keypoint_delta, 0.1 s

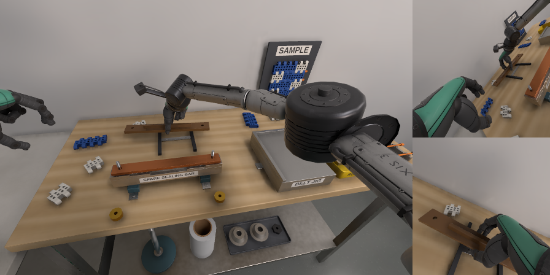R -127 400 555, -21 98 -3, -8 1 100, 34, tips 15 22 124, 24 71 125, 6 71 125, -9 40 57, -21 40 52. L -360 253 321, 11 94 33, -30 35 -89, 50, tips 15 -14 124, 24 -79 125, 6 -80 126, -10 -40 66, -21 -39 59. Base. Head -12 31. Camera 1301, 2 63 78, 100 -3 0

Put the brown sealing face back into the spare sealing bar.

R500496499498500514500500485t504536487i498481495m499481493r499501499l500501499 L500500500502498503499501495t500500500i500500500m500500500r500500500l500500500 B500500500
